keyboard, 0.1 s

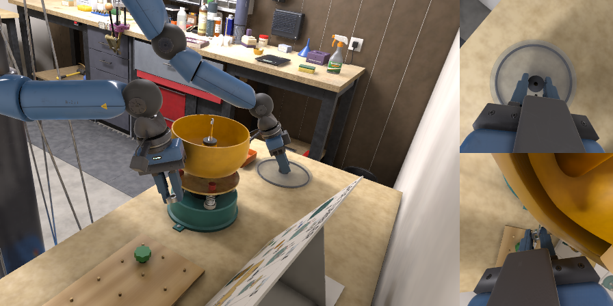R -70 450 627, 30 95 0, 95 -30 1, 19. L 249 542 978, 50 87 -3, -5 0 -100, 33. Camera 572, 6 47 88, 99 -12 0

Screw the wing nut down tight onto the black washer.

R> d13 r26 s3 k2 q5 l2 x18 L> x33
